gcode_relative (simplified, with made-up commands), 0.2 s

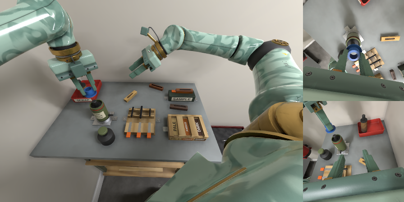R 539 -231 193, 38 72 -58, 88 -47 -1, 47. L 541 -48 187, 0 0 -100, 5 -100 0, 29. Base. Head -37 47. Camera 160 -48 450, 55 -41 -73, -60 -80 0

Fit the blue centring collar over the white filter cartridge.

T2 G91 G1 X-1.7 Y1.6 Z-18.8 A0.0 B0.0 C0.0 S0.0
